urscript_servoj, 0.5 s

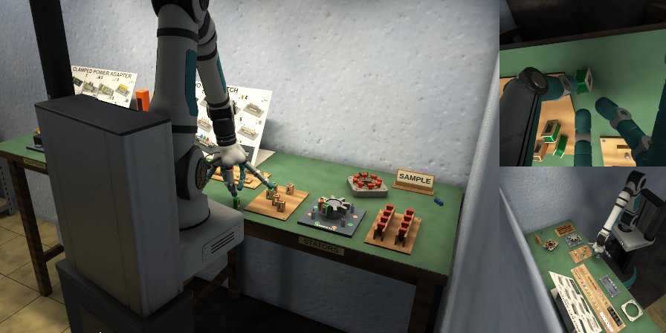R joints -26 9 135 -14 37 0, 398 124 63, 5 -14 -99, 80 60 -4, 27, tips 0 -21 147, 113 -37 129, 13 18 146, -12 18 146, -112 -37 130. Torso joints 630. Base. Camera -477 -632 644, 72 57 -40, 62 -78 0
servoj([-0.4531, 0.1600, 2.3647, -0.2489, 0.6469, 0.0084])
rq_move(211)
set_thumb([0.000, -0.021, 0.147])
set_index([0.113, -0.037, 0.129])
set_middle([0.013, 0.018, 0.146])
set_ring([-0.012, 0.018, 0.146])
set_little([-0.112, -0.037, 0.130])
set_torso([0.630])
set_base([0.000, 0.000, 0.0000])

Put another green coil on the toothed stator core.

servoj([-0.4535, 0.2025, 2.3708, -0.2681, 0.6027, 0.0398])
set_thumb([0.000, -0.022, 0.147])
set_ring([-0.013, 0.018, 0.146])
set_little([-0.112, -0.036, 0.130])
set_base([0.000, 0.000, 0.0001])
